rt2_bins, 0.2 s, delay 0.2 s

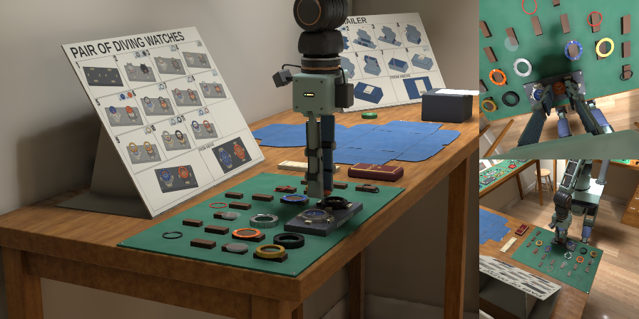R 472 8 59, 0 0 -100, -9 -100 0, 30. Base. Camera 89 1231 399, 39 -89 -23, -92 -39 -2

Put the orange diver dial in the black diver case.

0 126 126 124 128 128 128 206 128 128 128
